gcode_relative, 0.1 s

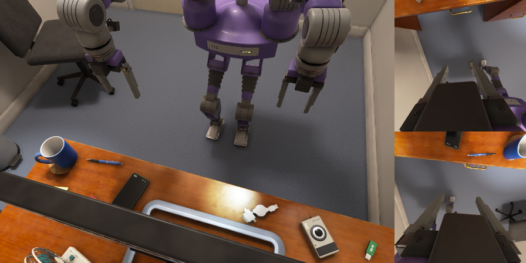R 538 -204 253, 0 0 -100, 0 -100 0, 80. L 441 263 213, 2 0 -100, -4 -100 0, 60. Camera 902 181 770, -48 -22 -85, -30 95 -8

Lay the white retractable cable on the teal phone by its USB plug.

T1 G91 G1 X-0.7 Y-4.0 Z0.0
T2 G91 G1 X16.4 Y1.4 Z-7.4 A0.2 B-1.8 C-2.9 S47.2
